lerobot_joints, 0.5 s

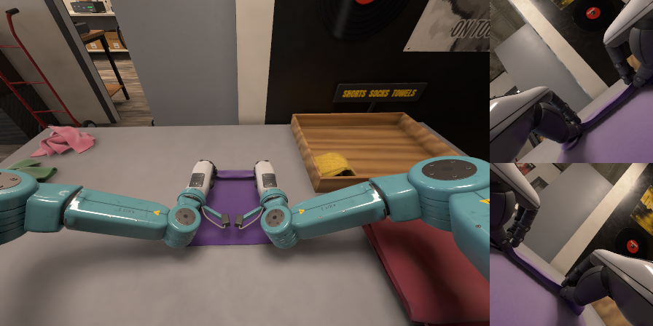R joints 89 20 -117 105 -15 -85 120, 599 -41 851, 71 10 -70, 71 0 71, 0, tips 17 37 125, 22 50 126, 7 50 125. L joints 87 32 -115 111 -20 -80 118, 599 100 851, 70 -9 -71, -71 -1 -70, 0, tips 16 -37 124, 22 -51 126, 3 -51 125. Torso joints 223. Base. Head 0 43. Camera 187 0 1282, 73 0 -68, 0 -100 0
{"right_j1.pos": 89.2, "right_j2.pos": 20.2, "right_j3.pos": -117.1, "right_j4.pos": 105.2, "right_j5.pos": -15.3, "right_j6.pos": -85.3, "right_j7.pos": 119.8, "right_grip.pos": 0, "right_thumb_x.pos": 16.7, "right_thumb_y.pos": 36.9, "right_thumb_z.pos": 124.8, "right_index_x.pos": 22.4, "right_index_y.pos": 50.2, "right_index_z.pos": 125.7, "right_middle_x.pos": 6.5, "right_middle_y.pos": 49.8, "right_middle_z.pos": 125.3, "left_j1.pos": 87.4, "left_j2.pos": 32.0, "left_j3.pos": -114.8, "left_j4.pos": 110.9, "left_j5.pos": -20.1, "left_j6.pos": -80.4, "left_j7.pos": 117.8, "left_grip.pos": 0, "left_thumb_x.pos": 15.9, "left_thumb_y.pos": -37.5, "left_thumb_z.pos": 124.4, "left_index_x.pos": 21.8, "left_index_y.pos": -51.3, "left_index_z.pos": 125.9, "left_middle_x.pos": 2.5, "left_middle_y.pos": -50.7, "left_middle_z.pos": 124.6, "t1.pos": 222.7, "forward.pos": 0.0, "left.pos": 0.0, "turn_left.pos": 0.0, "pan.pos": 0.0, "tilt.pos": 42.9}

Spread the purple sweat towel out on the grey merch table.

{"right_j1.pos": 89.4, "right_j2.pos": 20.5, "right_j3.pos": -116.8, "right_j4.pos": 106.1, "right_j5.pos": -15.1, "right_j6.pos": -85.8, "right_j7.pos": 119.3, "right_grip.pos": 0, "right_thumb_x.pos": 16.1, "right_thumb_y.pos": 43.9, "right_thumb_z.pos": 121.3, "right_index_x.pos": 20.8, "right_index_y.pos": 52.7, "right_index_z.pos": 124.7, "right_middle_x.pos": 4.1, "right_middle_y.pos": 55.8, "right_middle_z.pos": 124.3, "left_j1.pos": 87.5, "left_j2.pos": 32.3, "left_j3.pos": -114.6, "left_j4.pos": 111.8, "left_j5.pos": -20.0, "left_j6.pos": -80.9, "left_j7.pos": 117.3, "left_grip.pos": 0, "left_thumb_x.pos": 16.4, "left_thumb_y.pos": -43.5, "left_thumb_z.pos": 120.9, "left_index_x.pos": 20.3, "left_index_y.pos": -51.8, "left_index_z.pos": 123.5, "left_middle_x.pos": 3.6, "left_middle_y.pos": -56.7, "left_middle_z.pos": 124.2, "t1.pos": 222.7, "forward.pos": 0.0, "left.pos": 0.0, "turn_left.pos": 0.0, "pan.pos": 0.0, "tilt.pos": 42.9}
